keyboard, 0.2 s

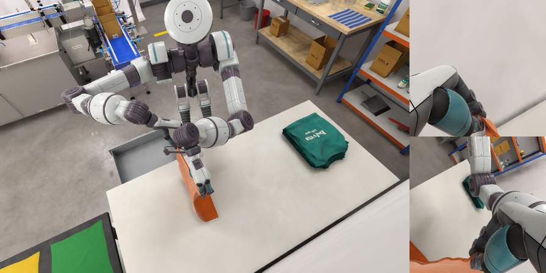R -175 887 600, 22 86 -45, 90 0 44, 0, tips 20 47 154, 30 62 155, 7 62 154. L -46 887 358, 16 94 -30, -42 34 84, 0, tips 19 -50 153, 30 -65 156, 6 -58 151. Base. Camera 2094, -4 81 59, 100 5 0

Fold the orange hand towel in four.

R> a6 f7 s2 L> a9 f7 s4
